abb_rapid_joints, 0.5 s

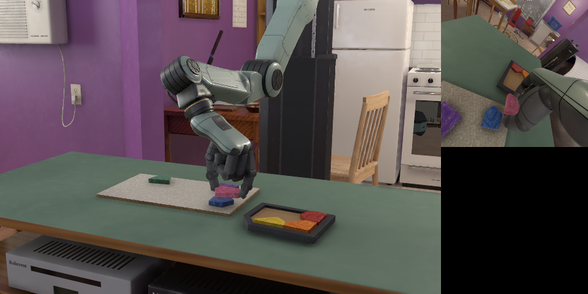R joints 34 37 65 35 -100 -84, 633 -244 62, -3 -4 -100, 56 83 -5, 34, tips 20 21 149, 20 93 150, 8 54 77, -14 51 69. Torso joints 674. Base. Camera 1691 -251 389, -98 -1 -22, -1 100 0
MoveAbsJ [34.4,36.6,65.2,34.7,-100.1,-83.9], vmax, fine, tool0;
g_MoveTo 33.5;
Set_thumb [19.8,20.6,148.8];
Set_index [19.9,92.6,150.0];
Set_middle [8.2,53.8,76.5];
Set_ring [-13.6,50.6,68.9];
Set_torso [673.7];
Set_base [0.0,0.0,0.0];

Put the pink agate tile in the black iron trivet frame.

MoveAbsJ [25.5,42.1,53.6,32.6,-94.2,-86.3], vmax, fine, tool0;
g_MoveTo 18.3;
Set_thumb [20.4,31.4,147.6];
Set_index [21.0,82.4,148.8];
Set_middle [8.2,53.8,76.0];
Set_ring [-13.6,51.6,67.1];
Set_base [-0.1,0.0,0.0];
